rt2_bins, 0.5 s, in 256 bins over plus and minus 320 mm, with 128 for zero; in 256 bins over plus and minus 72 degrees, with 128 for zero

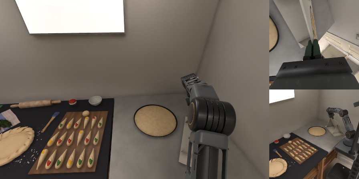R 517 -263 267, -27 -42 -87, -43 -75 50, 3. Base. Camera 29 158 739, 84 -8 -54, -9 -100 0

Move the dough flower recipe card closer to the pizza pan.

0 128 128 126 128 128 128 136 128 128 128
